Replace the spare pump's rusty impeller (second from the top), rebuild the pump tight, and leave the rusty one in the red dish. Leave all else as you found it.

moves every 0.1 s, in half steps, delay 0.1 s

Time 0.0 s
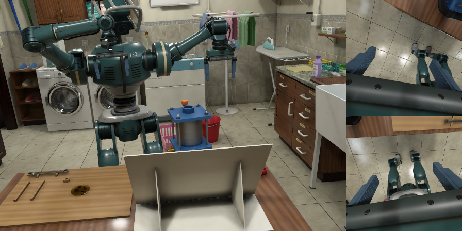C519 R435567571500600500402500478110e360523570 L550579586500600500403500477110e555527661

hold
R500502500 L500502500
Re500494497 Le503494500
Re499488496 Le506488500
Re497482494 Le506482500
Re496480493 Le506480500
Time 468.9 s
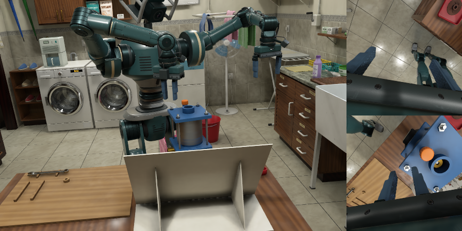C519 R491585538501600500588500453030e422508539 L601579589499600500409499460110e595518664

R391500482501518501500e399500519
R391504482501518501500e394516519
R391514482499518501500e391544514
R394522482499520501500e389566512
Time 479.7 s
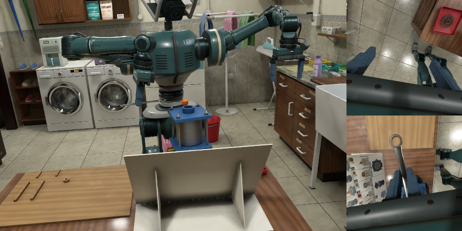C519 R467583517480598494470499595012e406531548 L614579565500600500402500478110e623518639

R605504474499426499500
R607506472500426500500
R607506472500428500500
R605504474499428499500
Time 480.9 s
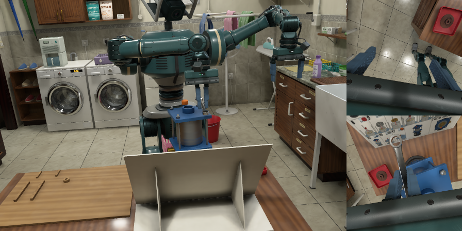C519 R522586504501598482400500496012e451535539 L614579565500600500402500478110e623518639

hold
hold
R507502479497502500500
R519504457493502498500
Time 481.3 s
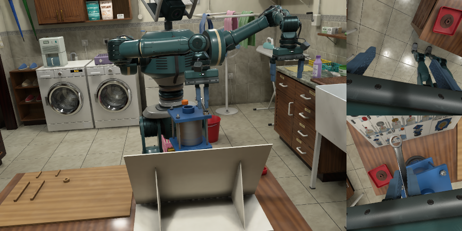C519 R522586504501598482400500495012e451535539 L614579565500600500402499478110e623518639

R529506441490500498500
R531510434492500500500
R525524448494500500500
R516536468
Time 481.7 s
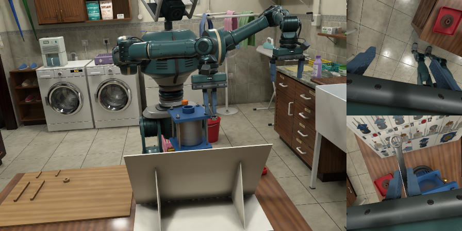C519 R527588491501597477400500495012e460537540 L614579565500600500402500478110e623518639

R506536489
R499530501
R497518506
hold
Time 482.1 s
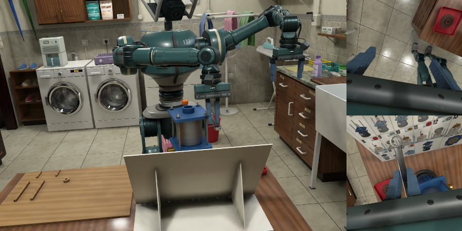C519 R528595489501597476400500495012e464542541 L614579565500600500402500478110e623518639

hold
hold
R500498506
R498498510
R497498508
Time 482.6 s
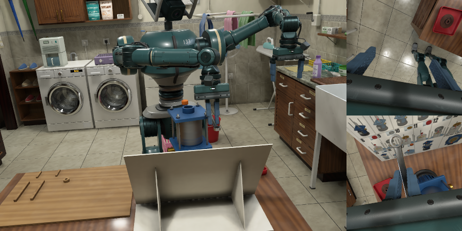C519 R528595490501597476400500495012e463542540 L614579565499600500402499478110e623518639

R497500506
R497500506
R496500507
hold
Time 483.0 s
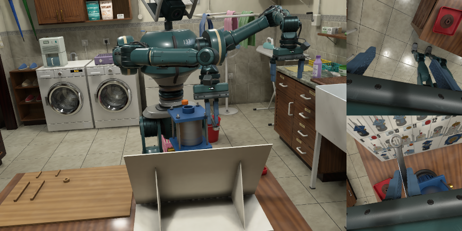C519 R528595490501597475400500496012e461541540 L614579565499600500402499478110e623518639

R494502508
R494502511
R499498501500500500500
R500500503501498501500
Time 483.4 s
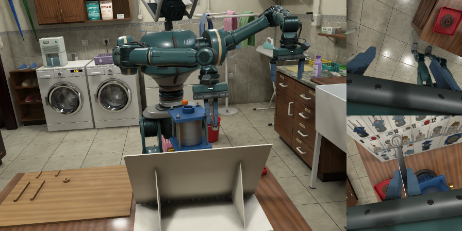C519 R527595490502597475400501497012e460541540 L614579564499600500402499478110e623518639

hold
hold
hold
hold
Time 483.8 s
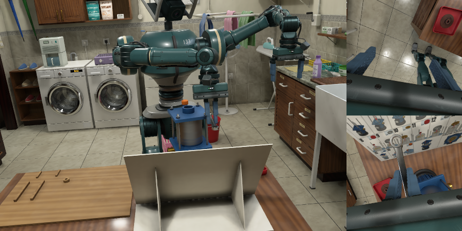C519 R527595490501597475400500496012e461541540 L614579565499600500402499478110e623518639

hold
R500500500501498501500
R500500500501496501500
R499500501
R500500503
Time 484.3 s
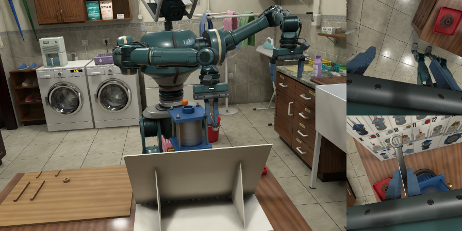C519 R528595490501597476400500495012e461542540 L614579565499600500402499478110e623518639

R500500503
R501500504
R500500506
R497498506
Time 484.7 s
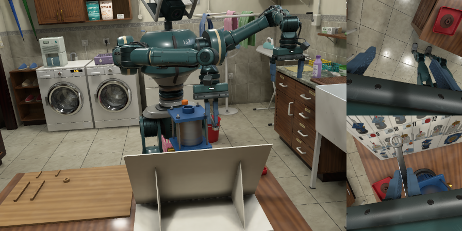C519 R528595491501597476400500494012e461542540 L614579565500600500402499478110e623518639

R497498506
R496498507
R497500508
R496500507
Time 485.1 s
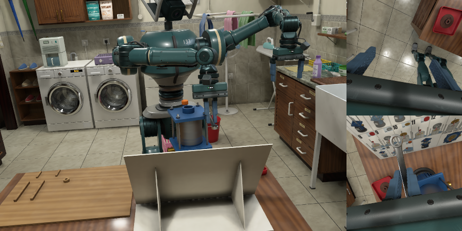C519 R527595493501597476400500495012e460541540 L614579565499600500402499478110e623518639

hold
hold
R493500501500508500500
R484500501500516500500
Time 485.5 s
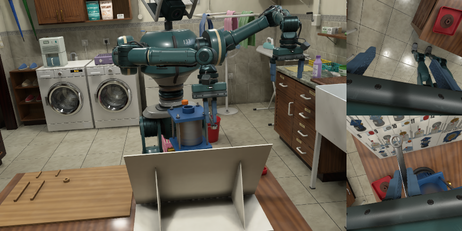C519 R527595493501597476400500496012e459541539 L614579565499600500402499478110e623518639

R477500502500526500500
R472500502501532501500
R469500505501536501500
R467498506501538501500
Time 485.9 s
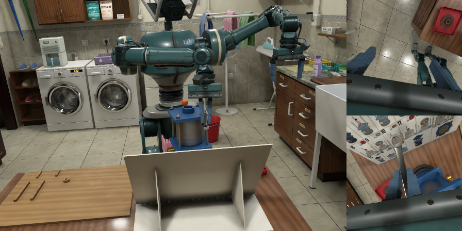C519 R522595493496597476401500517012e456540539 L614579565499600500402499478110e623518639

R469498508501538501500
R469498511501536501500
R469498514500538500500
R471498514500536500500
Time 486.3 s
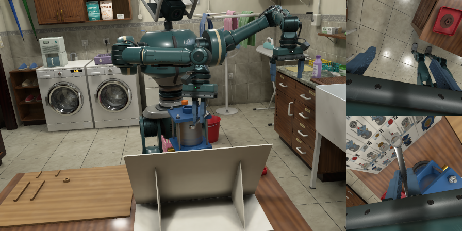C519 R516595495489597478410500544012e453540538 L614579565499600500402499478110e623518639

R477498514501530501500
R483500511501522501500
R490500507501512501500
R494500503
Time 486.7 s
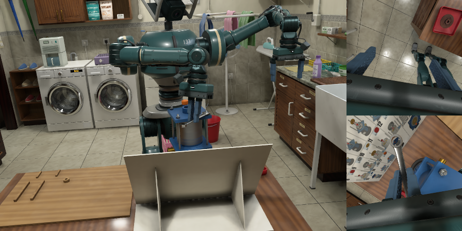C519 R512595498485597480420500560012e451539538 L614579565499600500402499478110e623518639

hold
hold
R500500494501494499500
R500500486501488499500
R499498476500488500500
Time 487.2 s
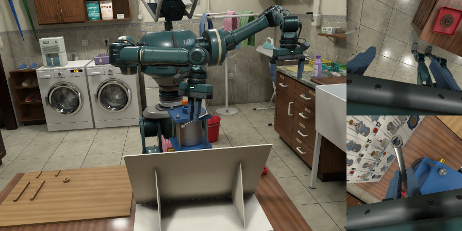C519 R512595497485597481420500560012e451539538 L614579565499600500402499478110e623518639

R501500472499486501500
R520500472500468500500
R543500473500446500500
R570500480499426499500
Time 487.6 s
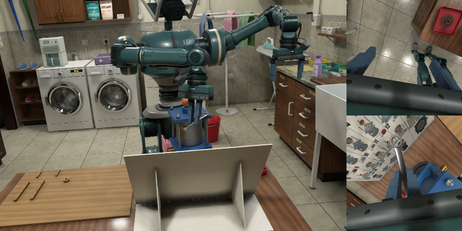C519 R513595492488597479412499548012e454540538 L614579565500600500402500478110e623518639

R588500490499412499500
R589498503499408499500
R580498514500414497500
R558498517500438497500
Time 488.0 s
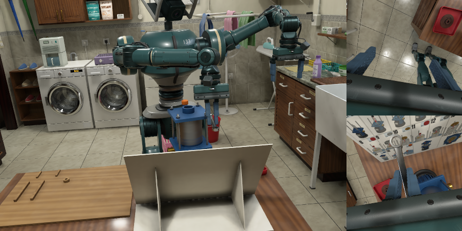C519 R530595489502597476401499489012e464542541 L614579565500600500402500478110e623518639

R532500516499462499500
R513500510500482500500
R503500503500494500500
hold
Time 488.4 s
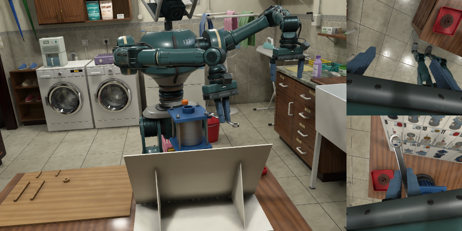C519 R538595492510597478410500457012e468543542 L614579565500600500402500478110e623518639

hold
R499500501
R496500504500502500500
R494500506
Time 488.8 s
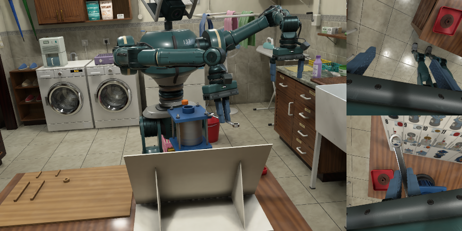C519 R538595493510597478410500457012e468543542 L614579565500600500402499478110e623518639

R494500506
R494500506
hold
R494500506
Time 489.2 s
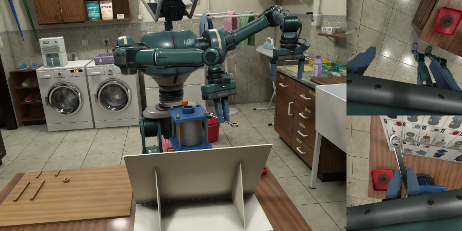C519 R538595493511597477409500458012e466543541 L615579564499600500402499478110e623518639

R491500505
R500498503500500500500
R499500504501498501500
hold
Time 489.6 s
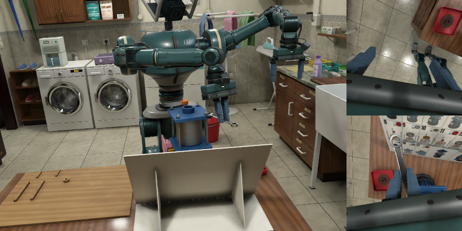C519 R538595493511597477409500458012e465543541 L614579565499600500402499478110e623518639

hold
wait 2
R497500506
R497500508
hold
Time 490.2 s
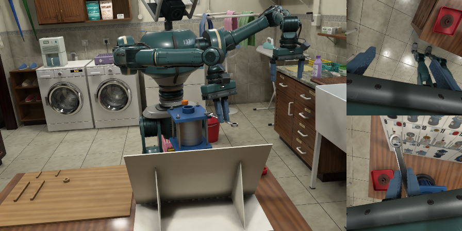C519 R538595493511597477409500458012e465543541 L614579565499600500402499478110e623518639

R494500508
R493500510
R491502508
R490502510
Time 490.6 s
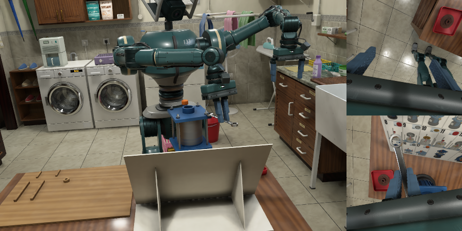C519 R538595493511597477409501458012e465543541 L615579564499600500402499478110e623518639

R490502513503498503500
R497498503501498501500
R497500503
hold
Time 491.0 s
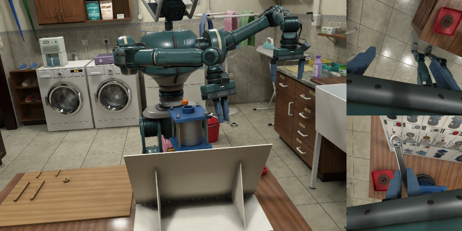C519 R538595493511597477409501458012e465543541 L615579564499600500402499478110e623518639

hold
hold
hold
R500500500501498501500
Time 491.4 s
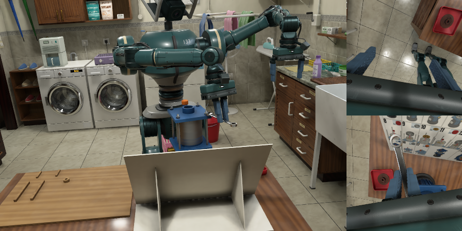C519 R537595493511597478409501458012e465543541 L614579565499600500402499478110e623518639

R503502503501492501500
R507502504501488501500
hold
hold
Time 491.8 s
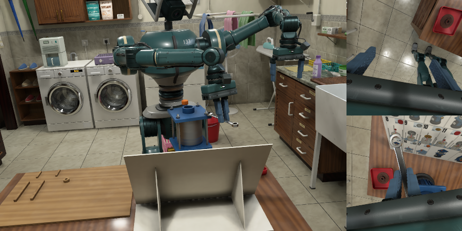C519 R538595494511597479411500454012e466543541 L614579565499600500402499478110e623518639

R499498501
hold
R497500503
R494500506
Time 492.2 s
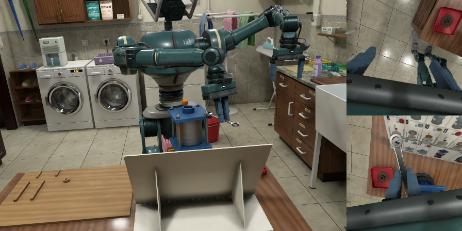C519 R538595494511597479412500453012e466543541 L614579565499600500402499478110e623518639

R493500507
R491500508
R493500510
R499500501500498500500
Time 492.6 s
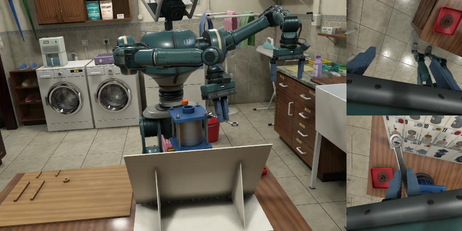C519 R538595494512597478411501454012e464543541 L615579565499600500402499478110e623518639

hold
hold
R500500500501498501500
hold
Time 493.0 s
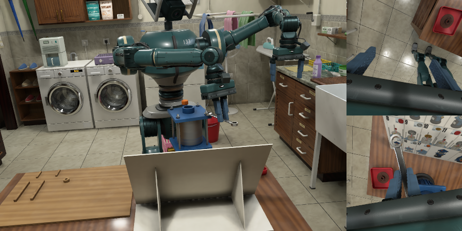C519 R537595494512597478411501454012e464543541 L614579565499600500402499478110e623518639

hold
R493500496500510500500
R483500491501522501500
R478500488501530501500
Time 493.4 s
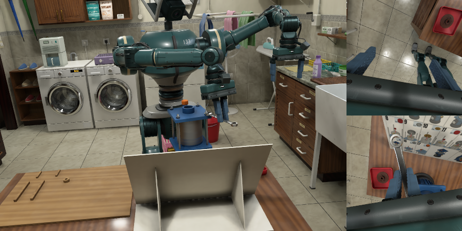C519 R537595494511597478410500457012e464543541 L614579565499600500402499478110e623518639

R473500490499532501500
R469500491499536501500
R466500491501538501500
R466502494501538501500
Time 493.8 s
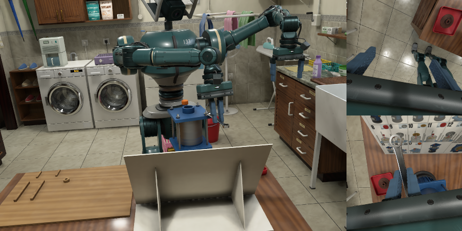C519 R532595492506597476402500478012e462542540 L614579565499600500402499478110e623518639

R465500495501538501500
R465500498501538501500
R465500501501538501500
R463502502501538501500
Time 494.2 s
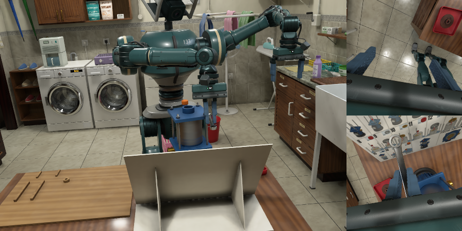C519 R526595491499597475400500503012e459541539 L614579565499600500402499478110e623518639

R463502505501538501500
R465502506501538501500
R463502508501540501500
R463502511501540501500
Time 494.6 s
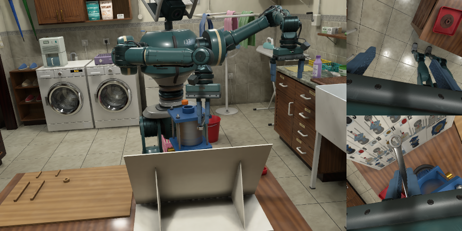C519 R519595492494597476404501529012e456540539 L614579565499600500402499478110e623518639

R466502514503538503500
R470502512504532501500
R477502511504524501500
R483502508
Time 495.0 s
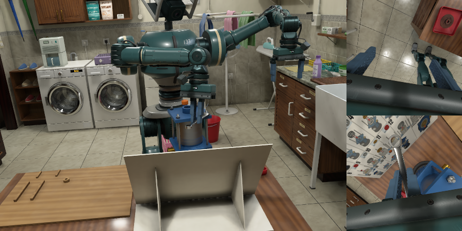C519 R514595494488597478414501551012e452540538 L614579565499600500402499478110e623518639

R489502505501508501500
hold
R491502503
R494502503504502501500
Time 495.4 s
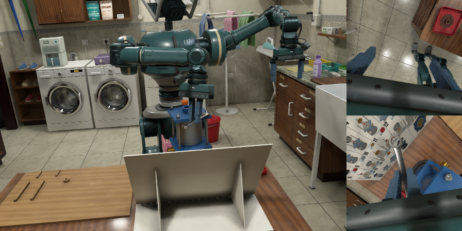C519 R513595495487597478416501555012e451539538 L614579565499600500402499478110e623518639

R501502499504494501500
R507500493501484501500
R506494486500486500500
R502486484500492500500
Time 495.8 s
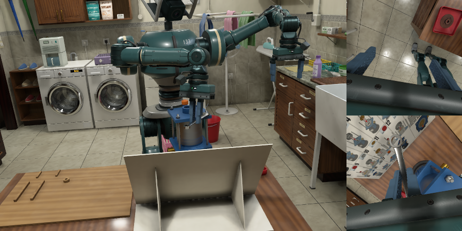C519 R514595494488597479413500550012e453540538 L614579565499600500402499478110e623518639

R500466489500494500500
R503450497500490500500
R514456509500470500500
R527476519500446500500
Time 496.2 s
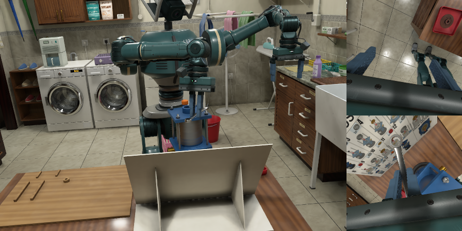C519 R514587492490597478410500543012e454537539 L614579565500600500402500478110e623518639

R535492528503426500500
R540498533504416499500
R540500536506414500500
R538500536506418500500
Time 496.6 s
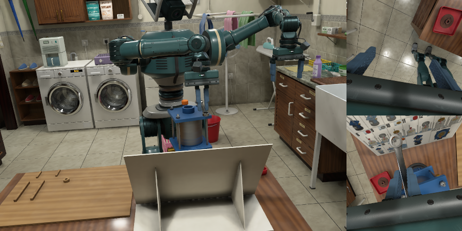C519 R522585498503598478401500488012e452536539 L614579565500600500402499478110e623518639

R528502529507438502500
R518500519507458502500
R511500509504478501500
hold
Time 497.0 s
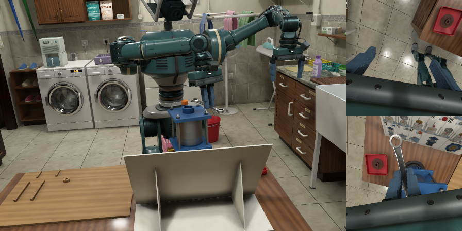C519 R527585503509598485414500449012e453538539 L614579565500600500402499478110e623518639

hold
hold
R511500492496500499500
R526502481494500497500
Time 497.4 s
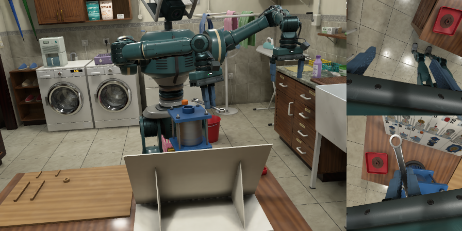C519 R528586503509598485415500448012e453538539 L614579565500600500402500478110e623518639

R543506470494500497500
R553508466494500497500
R550510468494500497500
R542514471494500497500
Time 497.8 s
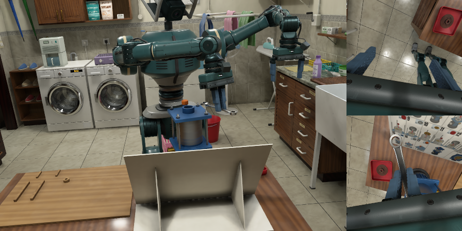C519 R538587497511598481415500447012e463539541 L614579565500600500402500478110e623518639

R526526481
R510536493497498497500
R499534501
R494522503
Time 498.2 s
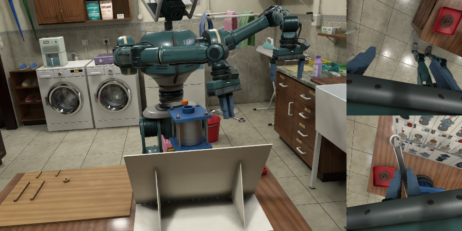C519 R542593494513597479415500447012e470542543 L614579565500600500402500478110e623518639

R496510504
hold
hold
hold
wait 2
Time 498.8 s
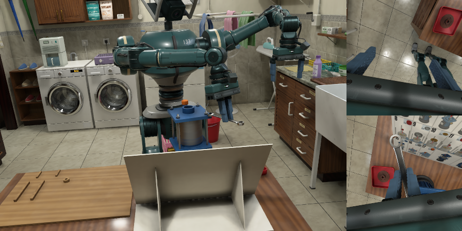C519 R541595494513597479415500447012e468544542 L614579565500600500402499478110e623518639

R497500503
R494500506501500501500
R493500504
R496500504
R496500504
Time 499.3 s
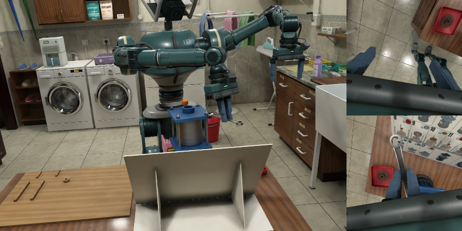C519 R540595495513597479415500447012e467544542 L614579565499600500402499478110e623518639

R496500501
R496500499
R496500499
R496500501
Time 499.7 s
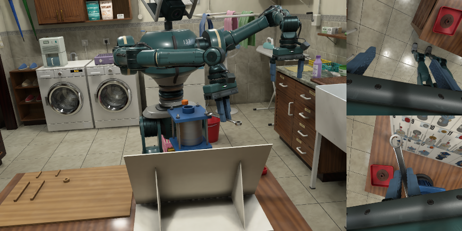C519 R540595495513597480415500447012e466544541 L614579565499600500402499478110e623518639

R494500503
R493498504
R494498506
R494500506
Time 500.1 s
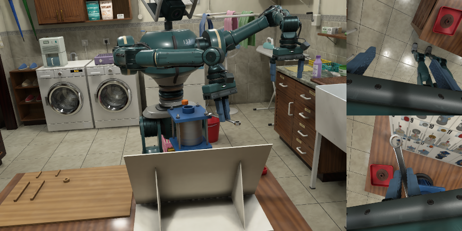C519 R539595496513597480415500447012e465544541 L614579565499600500402499478110e623518639

R494500506
hold
hold
R493500498500508500500
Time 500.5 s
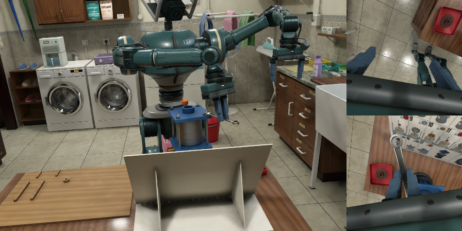C519 R538595497513597479415500447012e463543540 L614579565499600500402499478110e623518639

R487500496500516500500
R480500491500526500500
R472500488501536501500
R464502485503544503500
